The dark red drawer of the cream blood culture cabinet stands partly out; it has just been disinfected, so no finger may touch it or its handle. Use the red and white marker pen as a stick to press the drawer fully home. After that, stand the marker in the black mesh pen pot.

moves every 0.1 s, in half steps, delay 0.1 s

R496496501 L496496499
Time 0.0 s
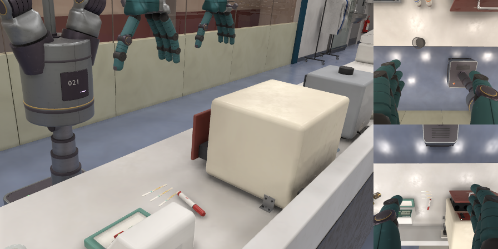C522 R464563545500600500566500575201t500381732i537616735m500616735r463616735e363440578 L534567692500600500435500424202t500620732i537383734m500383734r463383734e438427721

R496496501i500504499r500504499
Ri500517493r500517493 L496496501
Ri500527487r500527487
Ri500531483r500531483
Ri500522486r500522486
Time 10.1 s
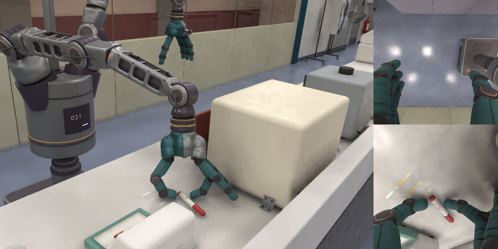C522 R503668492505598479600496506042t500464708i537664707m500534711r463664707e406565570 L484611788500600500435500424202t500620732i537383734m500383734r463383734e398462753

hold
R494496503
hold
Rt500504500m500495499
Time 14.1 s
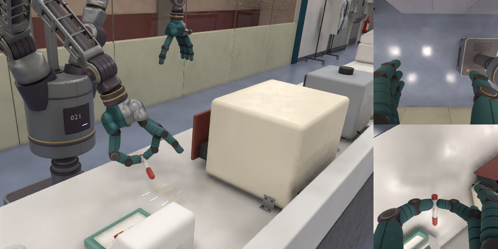C522 R464646522542591507584459537007t500478708i537625732m500514711r463625732e348499554 L484611788499600500435499424202t500620732i537383734m500383734r463383734e399462753

R474480598522474476500
R491482601522474476500
R505482601522474476500
R521486600521476478500
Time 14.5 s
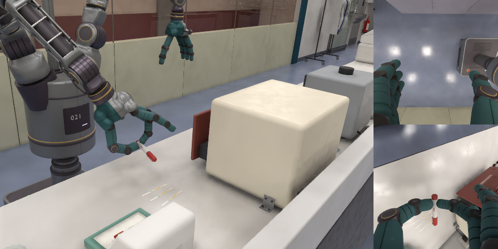C522 R462643544552581526568442545007t500478708i537625732m500514711r463625732e331503545 L484611788499600500435499424202t500620732i537383734m500383734r463383734e399462753

R533488598519478479500
R545490596517480479500
R552490590517482481500e509572460
R559492585515484481500e524572465
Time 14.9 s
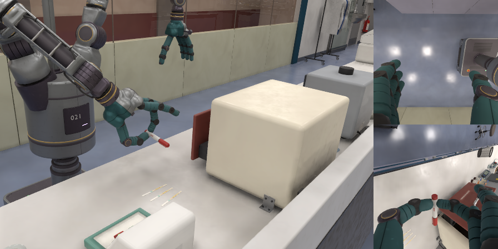C522 R470641564557571541553430547007t500478708i537625732m500514711r463624732e330514538 L484611787500600500435500424202t500620732i537383734m500383734r463383734e399462753

R567492582513484483500e536572472
R572492579512486486500
R575492572510490486500
R574492562506492487500
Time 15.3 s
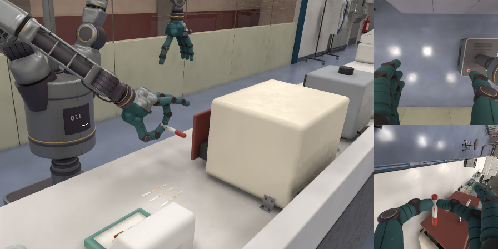C522 R487640583558562553541422547007t500478708i537625732m500514711r463625732e340525535 L484611788500600500435500424202t500620732i537383734m500383734r463383734e398462753

R568494555506494489500
R560494542505496491500
R551496536505498493500
R541494525503500493500
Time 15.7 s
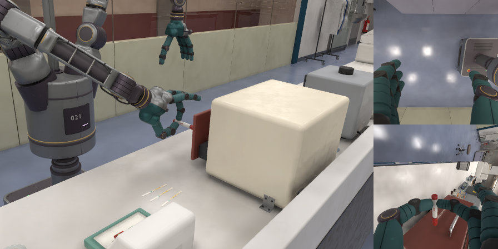C522 R499640593558558557536419546007t500478708i537625732m500514711r463625732e350533535 L484611788500600500435500424202t500620732i537383734m500383734r463383734e398462753

R531496517
R515496506
R504496501
hold
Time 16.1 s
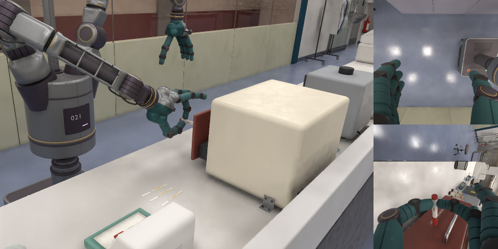C522 R502640594559557557535418546007t500478708i537625732m500514711r463625732e353535535 L484611788500600500435500424202t500620732i537383734m500383734r463383734e398462753

hold
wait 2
R498496498
R497496496
hold
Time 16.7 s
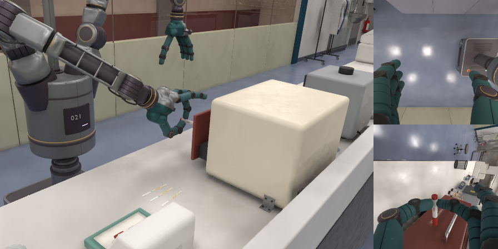C522 R503639594560557557535418545007t500478708i537625732m500514711r463625732e353536535 L484611788500600500435500424202t500620732i537383734m500383734r463383734e398462753

hold
hold
R507496493
R516496485
R521496478
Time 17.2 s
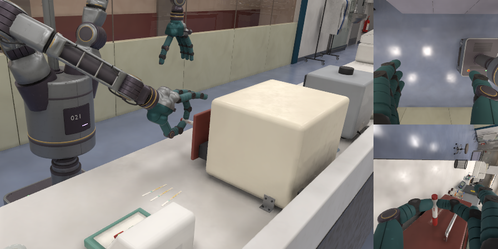C522 R504640593560557557535418545007t500478708i537625732m500514711r463625732e354537535 L484611788500600500435500424202t500620732i537383734m500383734r463383734e398462753

R523496478
R525496478
R526496475
R526496473
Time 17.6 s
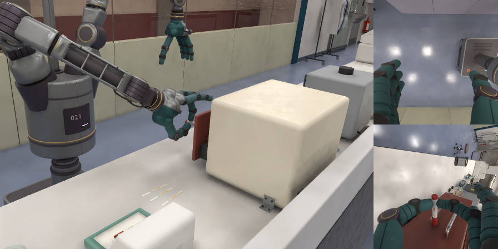C522 R510640588559557557535418545007t500478708i537625732m500514711r463625732e358539536 L484611788500600500435500424202t500620732i537383734m500383734r463383734e398462753

R526496475
R523496478
R521496480
R515496483
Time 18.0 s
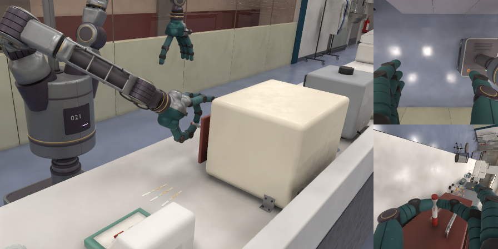C522 R515640583559557557535418545007t500478708i537625732m500514711r463625732e363542538 L484611788500600500435500424202t500620732i537383734m500383734r463383734e398462753

R512496486
R507496493
hold
hold
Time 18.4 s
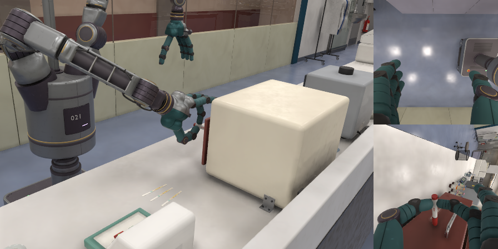C522 R517640581559557557535418546007t500478708i537625732m500514711r463624732e364543538 L484611788500600500435500424202t500620732i537383734m500383734r463383734e398462753

hold
hold
R498496498
R499496496
R501496496
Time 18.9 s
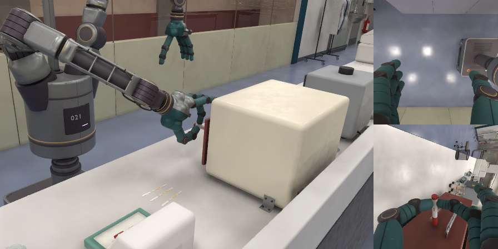C522 R517640581560557557535418546007t500478708i537625732m500514711r463624732e364543538 L484611788500600500435500424202t500620732i537383734m500383734r463383734e398462753

R501496496
R501496496
R503496495
R503496495
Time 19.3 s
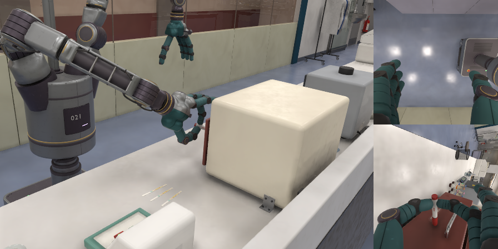C522 R518639581560557557535418546007t500478708i537625732m500514711r463624732e365543538 L484611788500600500435500424202t500620732i537383734m500383734r463383734e398462753

R503496495
R501496494
R501496496
R501496496
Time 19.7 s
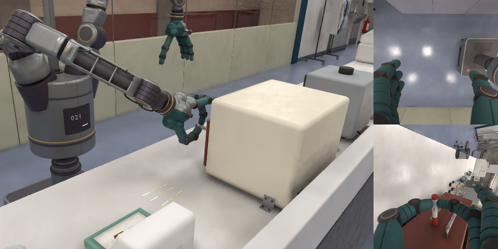C522 R519640580560557557535418546007t500478708i537625732m500514711r463624732e366544539 L484611788500600500435500424202t500620732i537383734m500383734r463383734e398462753

R501496496
R501496494
R501496496
R501496496
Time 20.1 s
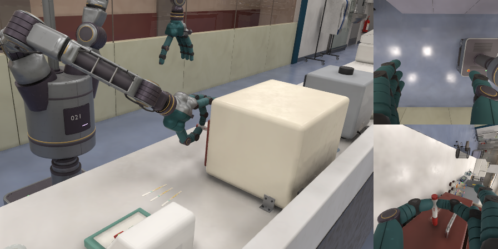C522 R520640579560557557535418546007t500478708i537625732m500514711r463624732e366545539 L484611788500600500435500424202t500620732i537383734m500383734r463383734e398462753

R501496496
R503494493
R498496500
hold
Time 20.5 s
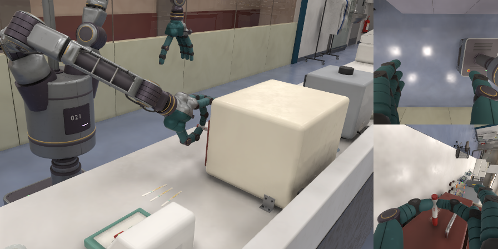C522 R520640579560557557535418546007t500478708i537625732m500514711r463625732e367545539 L484611788500600500435500424202t500620732i537383734m500383734r463383734e398462753

R496496501
hold
hold
hold
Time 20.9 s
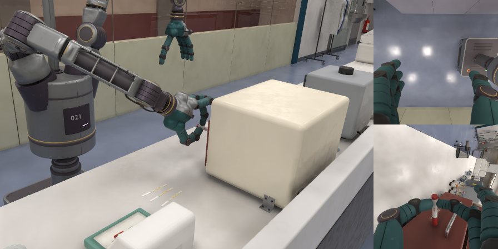C522 R520640579560557557535418546007t500478708i537625732m500514711r463625732e366544539 L484611787500600500435500424202t500620732i537383734m500383734r463383734e398462753

R496494503502500500500
R492490514507504503500
R491484530513508506500
R497478553520512511500
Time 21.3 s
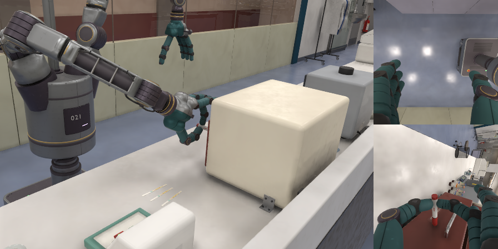C522 R520638582560555558538417540007t500478708i537625732m500514711r463625732e365544539 L484611787500600500435500424202t500620732i537383734m500383734r463383734e398462753

R507474574526512512500
R520472590529512513500
R526472593527514514500
R531470596527514514500
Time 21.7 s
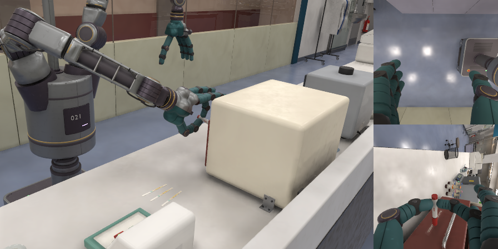C522 R523633599561550562550415519007t500478708i537625732m500514711r463624732e369542541 L484611787500600500435500424202t500620732i537383734m500383734r463383734e398462753

R532470594526514512500
R532472594526512512500
R534472592526512512500
R536470593526512510500
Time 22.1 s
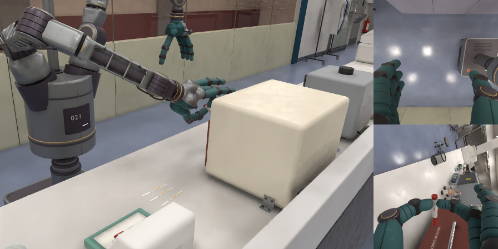C522 R530629616562545564558419501007t500478708i537625732m500514711r463624732e376542546 L484611788500600500435500424202t500620732i537383734m500383734r463383734e398462753

R536472593524514510500
R538474593524514510500
R538472593526514510500
R540474591526514512500
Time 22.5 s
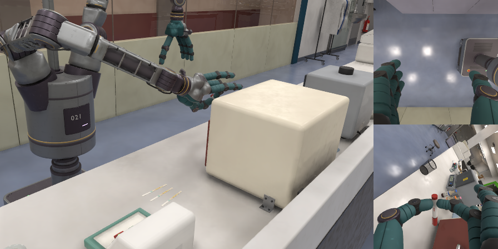C522 R539624636565539565565426480007t500478708i537625732m500514711r463625732e385544552 L484611788500600500435500424202t500620732i537383734m500383734r463383734e397462753

R540474591526514512500
R540474592526514510500
R538474593526516510500
R540476591526516510500i500499500m500482489
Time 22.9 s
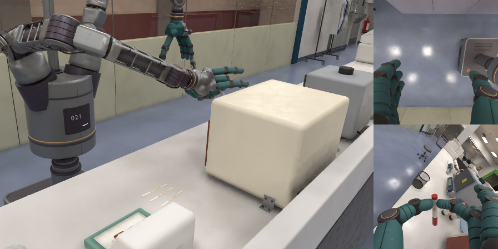C522 R548619655567534566569439461007t500478708i537625732m500514711r463625732e394549559 L484611788500600500435500424202t500620732i537383734m500383734r463383734e397462753

R540474591526516510500
R542476592526516512500
R542476590528516511500
R542476590530518511500
